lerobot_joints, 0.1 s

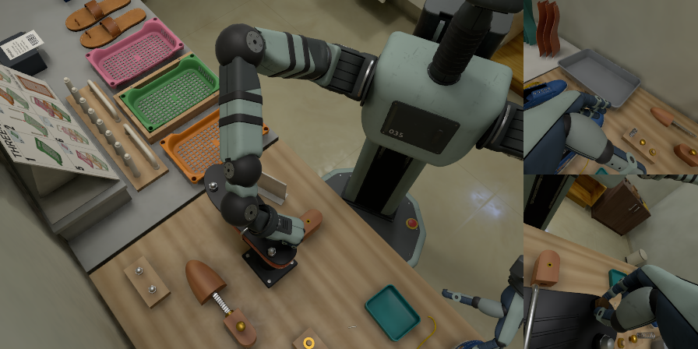R joints 138 34 31 98 18 -60 -120, 453 -168 189, 2 0 -100, -39 92 -1, 5, tips 13 27 104, 13 52 106, 6 38 53, -9 35 48. L joints 145 50 65 111 57 -8 36, 530 156 355, 24 -75 -61, -78 -53 33, 81, tips 13 10 103, 18 -89 104, 3 -89 105, -11 -90 102. Torso joints 675. Base. Camera 775 -75 1093, -43 -21 -88, -43 90 0
{"right_j1.pos": 137.5, "right_j2.pos": 34.0, "right_j3.pos": 30.8, "right_j4.pos": 97.7, "right_j5.pos": 18.4, "right_j6.pos": -60.3, "right_j7.pos": -120.5, "right_grip.pos": 6, "right_thumb_x.pos": 12.7, "right_thumb_y.pos": 27.3, "right_thumb_z.pos": 103.8, "right_index_x.pos": 13.4, "right_index_y.pos": 51.6, "right_index_z.pos": 105.7, "right_middle_x.pos": 5.7, "right_middle_y.pos": 37.5, "right_middle_z.pos": 52.8, "right_ring_x.pos": -8.6, "right_ring_y.pos": 35.5, "right_ring_z.pos": 47.5, "left_j1.pos": 144.7, "left_j2.pos": 50.3, "left_j3.pos": 64.5, "left_j4.pos": 111.3, "left_j5.pos": 57.1, "left_j6.pos": -8.3, "left_j7.pos": 36.0, "left_grip.pos": 100, "left_thumb_x.pos": 12.6, "left_thumb_y.pos": 10.3, "left_thumb_z.pos": 103.3, "left_index_x.pos": 17.8, "left_index_y.pos": -89.0, "left_index_z.pos": 104.3, "left_middle_x.pos": 3.4, "left_middle_y.pos": -89.5, "left_middle_z.pos": 105.3, "left_ring_x.pos": -10.6, "left_ring_y.pos": -90.1, "left_ring_z.pos": 102.1, "t1.pos": 675.3, "forward.pos": 0.0, "left.pos": 0.0, "turn_left.pos": 0.0}

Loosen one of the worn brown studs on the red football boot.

{"right_j1.pos": 135.6, "right_j2.pos": 19.0, "right_j3.pos": 22.8, "right_j4.pos": 88.5, "right_j5.pos": 11.5, "right_j6.pos": -77.6, "right_j7.pos": -141.8, "right_grip.pos": 0, "right_thumb_x.pos": 14.0, "right_thumb_y.pos": 37.7, "right_thumb_z.pos": 100.6, "right_index_x.pos": 15.3, "right_index_y.pos": 35.2, "right_index_z.pos": 100.1, "right_middle_x.pos": 5.7, "right_middle_y.pos": 37.6, "right_middle_z.pos": 52.7, "right_ring_x.pos": -8.6, "right_ring_y.pos": 35.5, "right_ring_z.pos": 47.4, "left_j1.pos": 144.7, "left_j2.pos": 50.3, "left_j3.pos": 64.6, "left_j4.pos": 111.3, "left_j5.pos": 57.1, "left_j6.pos": -8.4, "left_j7.pos": 35.9, "left_grip.pos": 100, "left_thumb_x.pos": 12.6, "left_thumb_y.pos": 10.3, "left_thumb_z.pos": 103.3, "left_index_x.pos": 17.8, "left_index_y.pos": -89.0, "left_index_z.pos": 104.3, "left_middle_x.pos": 3.4, "left_middle_y.pos": -89.5, "left_middle_z.pos": 105.3, "left_ring_x.pos": -10.6, "left_ring_y.pos": -90.1, "left_ring_z.pos": 102.1, "t1.pos": 675.2, "forward.pos": 0.1, "left.pos": 0.0, "turn_left.pos": 0.0}
